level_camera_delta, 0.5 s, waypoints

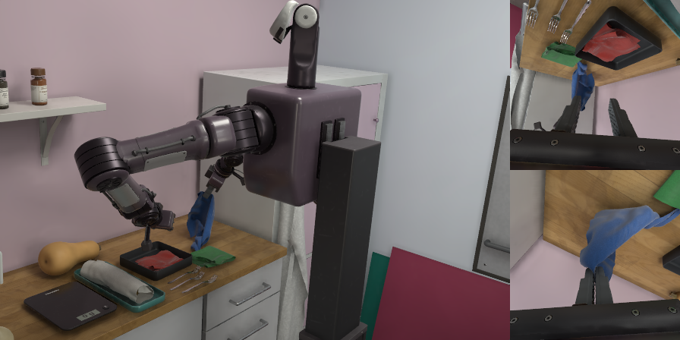R -136 647 1914, -43 83 37, -20 31 -93, 2. L -243 636 1557, 10 56 82, -99 -1 12, 39. Base. Camera 1708, 2 27 96, 100 -6 0

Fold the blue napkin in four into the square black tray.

R503483481516478496501 L507517527501509499500 B500500500
